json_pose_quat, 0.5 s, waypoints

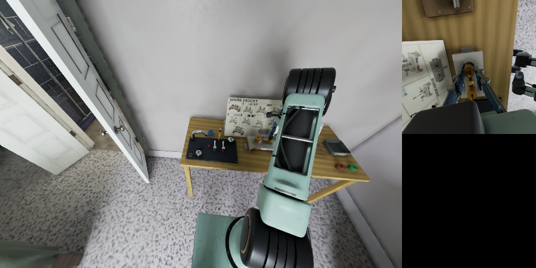R 582 -243 105, 0 0 -100, -99 -15 0, 31. Base. Camera -2 143 739, 66 7 -75, 10 -99 0
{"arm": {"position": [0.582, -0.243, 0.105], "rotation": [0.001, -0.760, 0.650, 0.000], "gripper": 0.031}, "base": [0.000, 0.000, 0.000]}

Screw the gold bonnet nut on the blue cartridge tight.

{"arm": {"position": [0.582, -0.243, 0.103], "rotation": [-0.002, -0.339, 0.941, 0.002], "gripper": 0.020}}
